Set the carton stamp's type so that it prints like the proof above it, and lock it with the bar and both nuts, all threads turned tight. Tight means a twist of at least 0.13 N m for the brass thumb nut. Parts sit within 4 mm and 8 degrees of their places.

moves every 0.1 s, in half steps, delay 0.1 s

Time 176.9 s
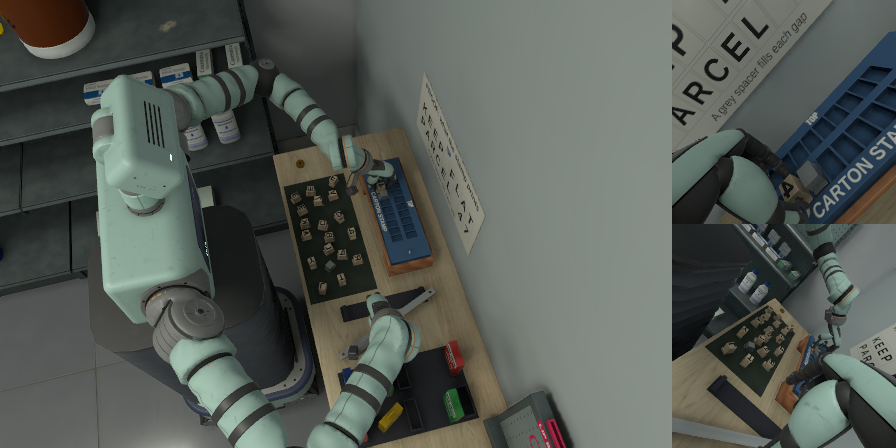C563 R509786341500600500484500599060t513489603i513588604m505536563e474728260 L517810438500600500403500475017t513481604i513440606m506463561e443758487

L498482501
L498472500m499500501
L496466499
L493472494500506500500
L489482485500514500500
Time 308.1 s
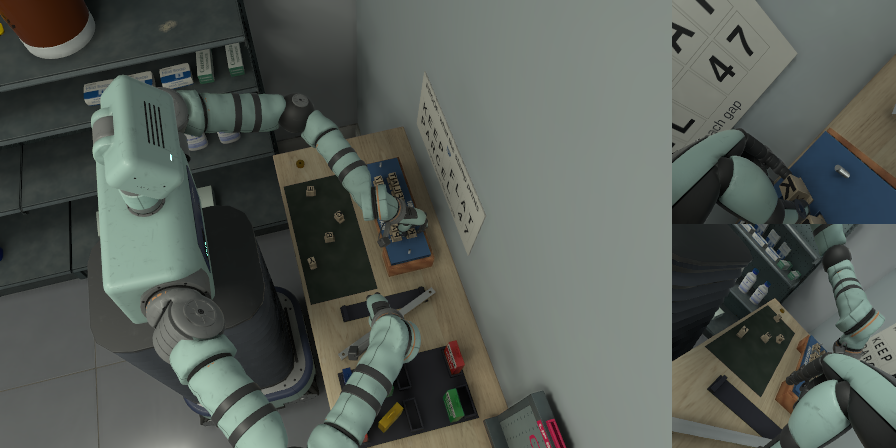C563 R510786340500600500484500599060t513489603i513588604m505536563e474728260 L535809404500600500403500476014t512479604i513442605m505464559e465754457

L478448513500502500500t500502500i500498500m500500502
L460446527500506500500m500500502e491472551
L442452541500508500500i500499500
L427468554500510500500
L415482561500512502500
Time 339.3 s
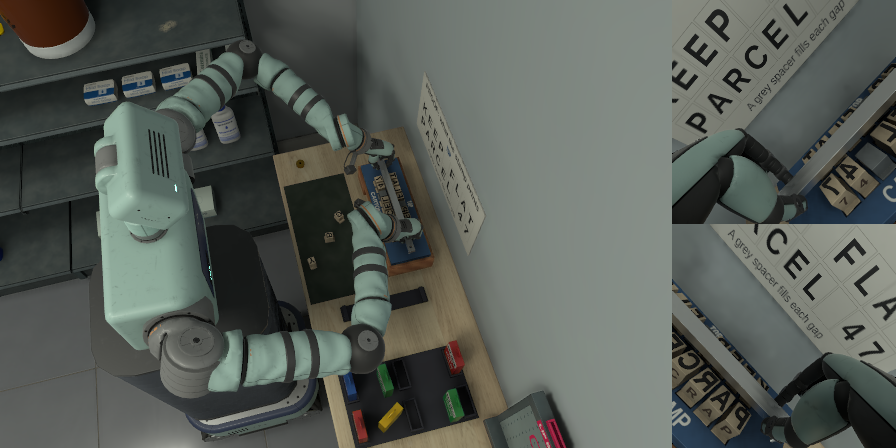C563 R532806397507600501597493524005t513527605i514551606m505537553e500754316 L519806452507600502403507476006t513475604i513451605m505462553e434743487

R496502499 L499502498
R499500496
R499500494 L499500494
R499500494 L500500492
R499500494 L500500492
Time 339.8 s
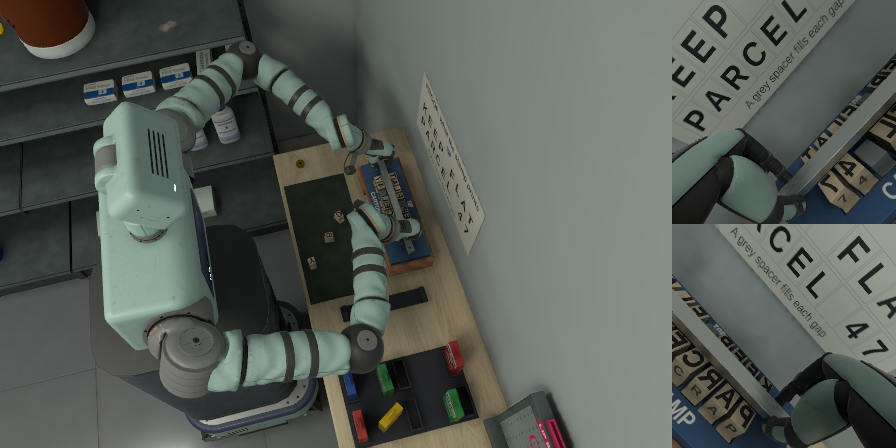C563 R532807397507600501597493524005t513527605i514551605m505537553e500754316 L519807452507600502403507476006t513475604i513451605m505462553e434744487

R499500494t503517494m500501499
R499498498 L499498498
L498498500
R496498501
L498496500
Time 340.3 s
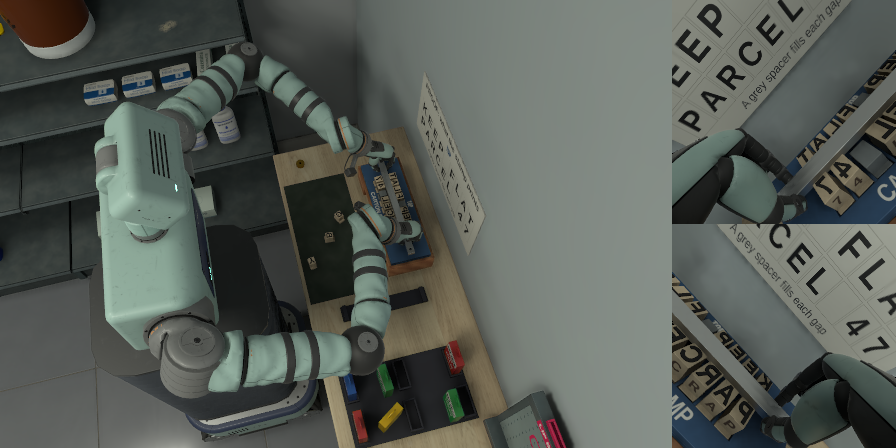C563 R532808396507600501597493525005t514527605i514551605m505538552e500754315 L519808451507600502403507476006t513475604i513451605m505462553e435744487

hold
R498496500
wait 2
R498498500 L499498498
R498500500 L499500498
R498502500 L499502498
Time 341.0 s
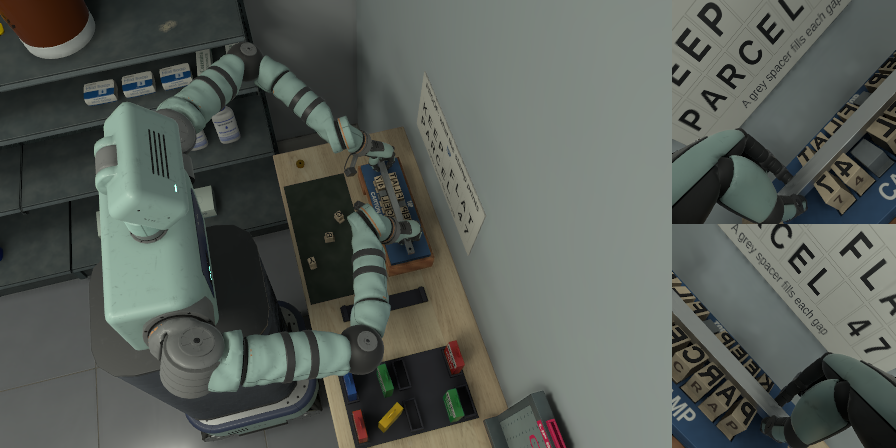C563 R532808396507600501597493525005t514527605i514551605m505538552e500755316 L519808451507600502403507476006t513475604i513451605m505462553e435745487

R498502500 L499502498
R498504500 L497504497
R497504497 L497504497t504483494
R497504497 L499504498
R498502500 L499502498
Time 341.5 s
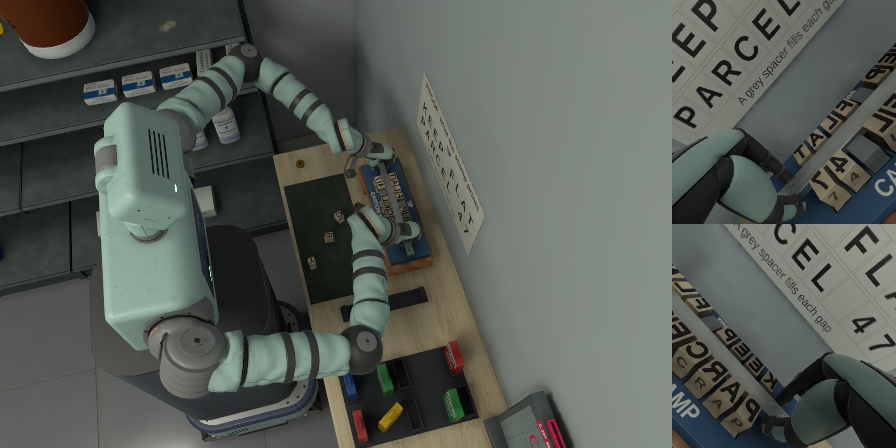C563 R532810396507600501597493525005t514527605i514551605m505538552e499756316 L519810451507600502403507476006t513475604i513451605m505462553e435746486

R498500500 L499500498
R498500500t502513496i501487496 Lt502488497i502512496
Rt501504499i500496499 Lt501496499i501504499
Rt500499500i500501500 L499500498t500501500i500499500
Lt500502500
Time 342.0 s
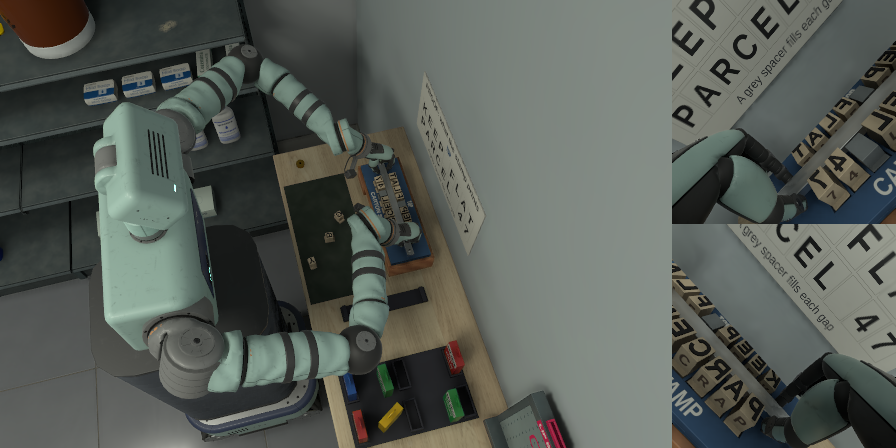C563 R532811396507600501597493525006t513527605i513552606m505538552e499756316 L519810451507600502403507476006t513475604i513450606m505462553e435746486

Rt501498500i501501499 Lt500502500i499499499
Rt501497500i501501499 Lt500503500i499498499
Rt500493500i500505500m500500501 Lt501507500i500493499m500500501
Rt500488500i499510500m500499505 Lt501512501i500488500m500500503
Rt500487500i499508500m500498506 Lt500514500i500491500m500501504
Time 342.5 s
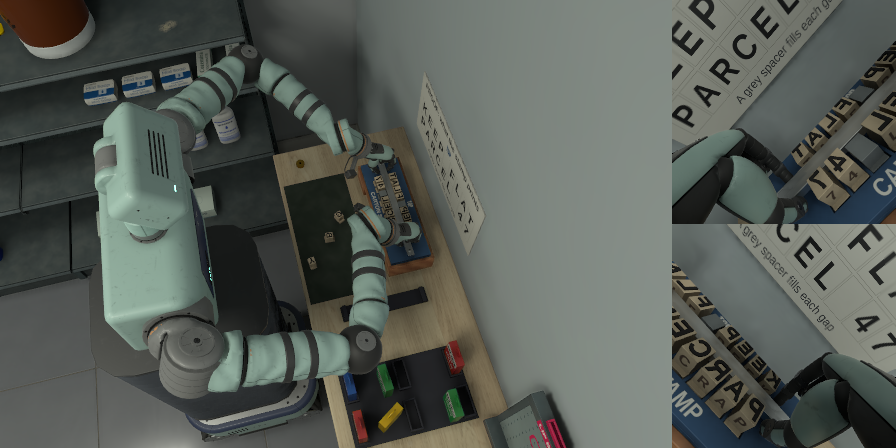C563 R532811397507600501597493525011t513523604i514556605m505538553e499756316 L519810451507600502403507476011t513477604i513445605m505462553e435746486

Rt500489500m500499506 Lt500513500m500501506
Rt500492500m500500505 Lt500512500m500501506
Rm500500504 Lm500500505
Rt499497500 Lt500506501
Lt499504501
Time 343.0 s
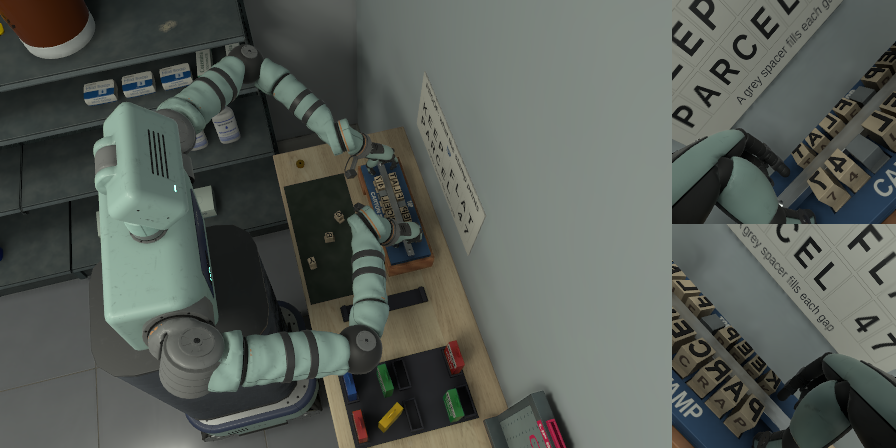C563 R532810397507600501597493525025t513512604i513563605m505537562e499756316 L519810451507600502403507476026t513489604i513437605m505463562e435746486

Rt499499500m500500501 Lm500500501
Rt499500500i500499500 Lt499502501
Rt499501500
Lt499501500
Rt499502500 Lt499501500i500501500
Rt499503501 Lt499500500
hold
Rt499503500 L498500500t499499500
Rt499503500 L498494500
Rt499504500 L498486500t499499500
L499470498500500500500t500498500e503478503
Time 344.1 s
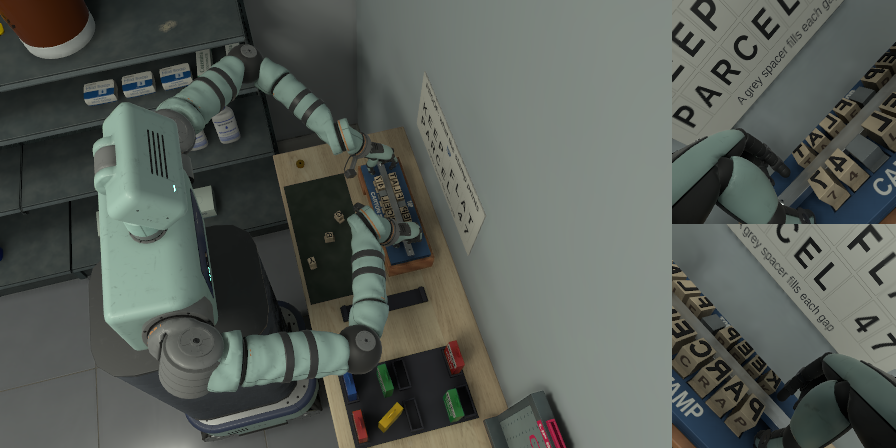C563 R532810397506600501597493525022t512515605i513562605m505537562e499756316 L519809451507600502403507476024t512488605i513438605m505464562e435745486

L499458498i500497500
L491462502500496502500
L480474506500492502500
Rt500502499 L458486512500484502500
L434494519499474504500
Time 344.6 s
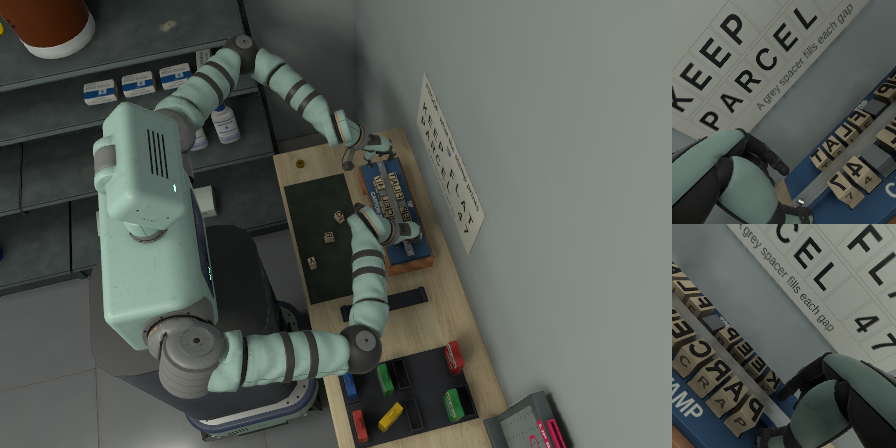C563 R532810397506600501597493525020t512517605i513562605m505537562e499756316 L514802453506600502405506469024t512486605i513435605m505464562e432739489

L414498524499466504500
L400502529499462504500
L395514532499460504500
L394528532497458503500
Rt501500500 L394546532497458503500e452498511
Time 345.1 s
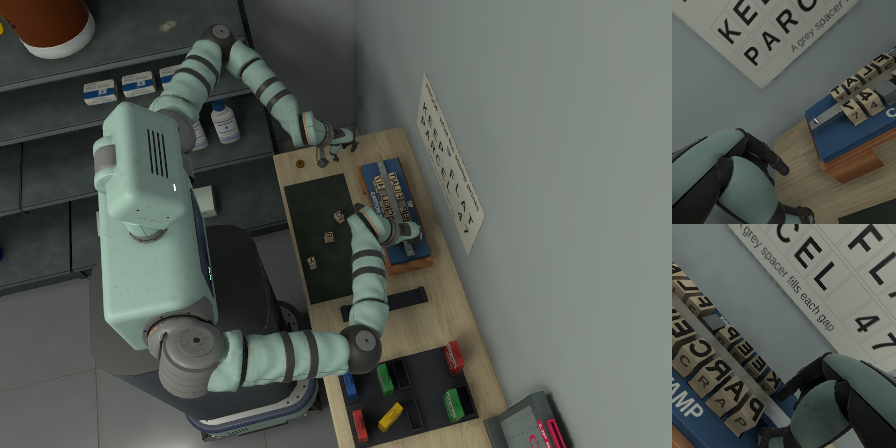C563 R532811396507600501597493525019t512518604i513562605m505537562e499756316 L488805461503600501421503438024t512486605i513435605m505464562e416736494

L394558532499458504500
Rt501499500 L403558528499462504500
L416552525500466502500
L436538518500474502500
Rt500499500 L458520511500484502500
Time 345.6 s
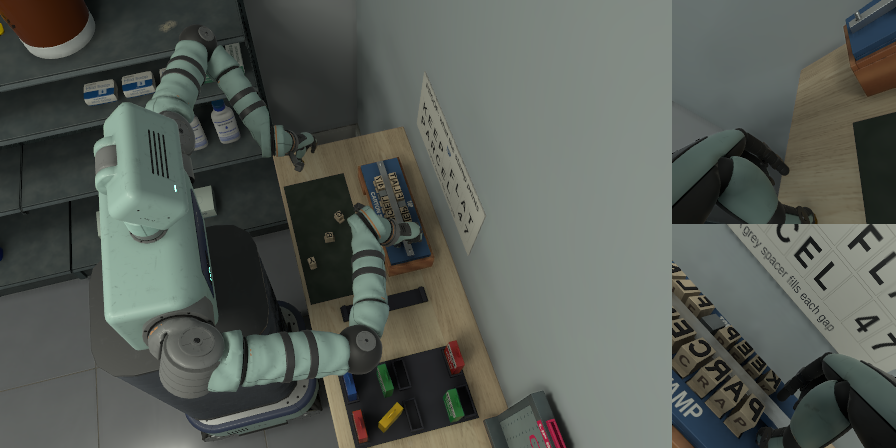C563 R532811396507600501597493525019t513517604i513562605m505537562e499756316 L464820469501600500446500416024t512486605i513435605m505464562e406739496

Rt500498501 L480508506
L494500501502498500500
hold
L499498496500500500500
hold
